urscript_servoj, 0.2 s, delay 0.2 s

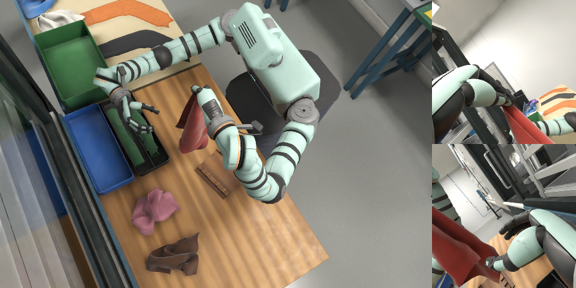R joints 93 27 -16 62 146 -92 59, 608 34 1032, -74 66 -12, 66 75 1, 43, tips 13 11 105, 18 67 105, 4 67 106. L joints 110 58 -10 78 156 -95 21, 506 128 1242, -8 -72 -68, -15 69 -71, 0, tips 11 -40 104, 18 -39 104, 3 -42 107. Torso joints 72. Base. Camera 741 506 1938, -27 -31 -91, -87 49 8
servoj([1.6261, 0.4765, -0.2856, 1.0881, 2.5432, -1.6137, 1.0291]) # right
rq_move(118) # right
set_thumb([0.013, 0.011, 0.105]) # right
set_index([0.018, 0.067, 0.105]) # right
set_middle([0.004, 0.067, 0.106]) # right
servoj([1.9211, 1.0072, -0.1732, 1.3528, 2.7142, -1.6651, 0.3622]) # left
rq_move(255) # left
set_thumb([0.011, -0.040, 0.104]) # left
set_index([0.018, -0.039, 0.104]) # left
set_middle([0.003, -0.042, 0.107]) # left
set_torso([0.072])
set_base([0.000, 0.000, 0.0000])

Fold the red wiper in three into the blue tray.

servoj([1.6825, 0.4885, -0.3193, 1.1357, 2.5041, -1.6045, 1.0777]) # right
rq_move(124) # right
set_thumb([0.013, 0.012, 0.105]) # right
set_index([0.018, 0.066, 0.105]) # right
set_middle([0.004, 0.066, 0.106]) # right
servoj([1.9753, 0.9838, -0.1661, 1.2986, 2.6972, -1.7082, 0.3989]) # left
set_thumb([0.015, -0.062, 0.095]) # left
set_index([0.015, -0.025, 0.098]) # left
set_middle([0.004, -0.031, 0.101]) # left
